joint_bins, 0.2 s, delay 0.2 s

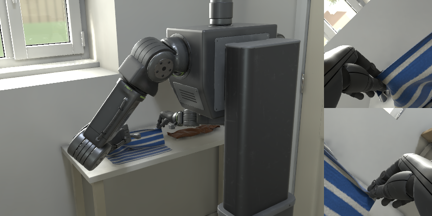R joints 13 26 -44 96 -39 -35 76, 562 -100 893, 60 14 -79, 79 7 61, 0, tips 13 39 105, 19 43 106, 3 42 106, -11 38 102, -23 39 91. L joints 19 36 -53 97 -40 -38 84, 564 139 893, 61 -8 -79, -78 12 -61, 0, tips 11 -38 105, 19 -43 106, 2 -40 106, -10 -38 102, -24 -40 92. Torso joints 823. Base. Camera -701 672 1420, 81 -51 -29, -54 -84 -3

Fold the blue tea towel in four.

137 126 128 123 134 130 124 0 128 128 128 128 128 128 128 128 128 128 128 128 128 128 128 136 126 129 124 134 130 124 0 128 128 128 128 128 128 128 128 128 128 128 128 128 128 128 128 128 128 128
